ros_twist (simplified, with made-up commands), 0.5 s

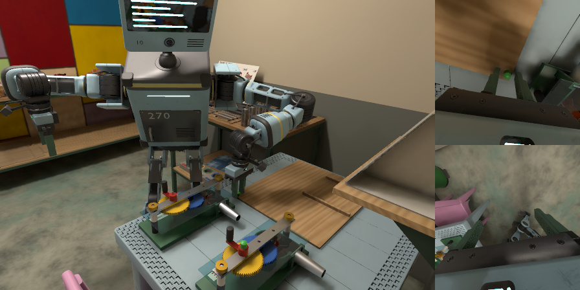R 393 -388 932, 1 0 -100, -81 -58 -1, 110. L 417 263 742, 0 0 -100, 67 -74 0, 32. Base. Camera 1263 96 1308, -91 9 -40, 9 100 2

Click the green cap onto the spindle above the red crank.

right_twist: {linear: {x: 0.000, y: 0.000, z: 0.000}, angular: {x: 0.00, y: 0.00, z: 0.00}}
right_gripper: {position: 0.110}
left_twist: {linear: {x: 0.000, y: 0.000, z: 0.000}, angular: {x: 0.00, y: 0.00, z: 0.00}}
left_gripper: {position: 0.008}
cmd_vel: {linear: {x: 0.000, y: 0.000}, angular: {z: 0.000}}
